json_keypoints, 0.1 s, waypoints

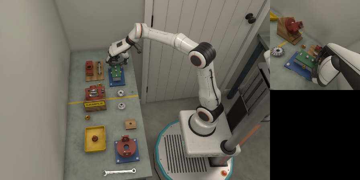R 583 -365 75, 7 1 -100, 99 9 7, 10, tips 24 44 154, 25 89 157, 9 61 105, -14 58 93, -31 56 85. Base. Camera 503 617 1147, -2 -59 -81, -100 4 0
{"arm": {"points": [575.6, -366.8, 194.6, 568.7, -366.5, 73.9, 598.3, -363.7, 75.9], "thumb": [24.2, 44.3, 154.1], "index": [25.0, 89.4, 157.2], "middle": [8.7, 61.3, 105.4], "ring": [-14.1, 57.6, 93.3], "little": [-30.5, 55.6, 84.6]}, "base": [0.0, 0.0, 0.000]}

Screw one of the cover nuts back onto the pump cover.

{"arm": {"points": [579.8, -377.1, 194.1, 571.4, -376.9, 73.5, 601.1, -374.1, 75.1], "thumb": [24.3, 44.4, 154.1], "index": [24.9, 88.6, 157.0], "middle": [8.6, 61.5, 105.8], "ring": [-14.2, 57.6, 93.4], "little": [-29.6, 55.9, 85.0]}, "base": [-0.1, 0.3, 0.000]}
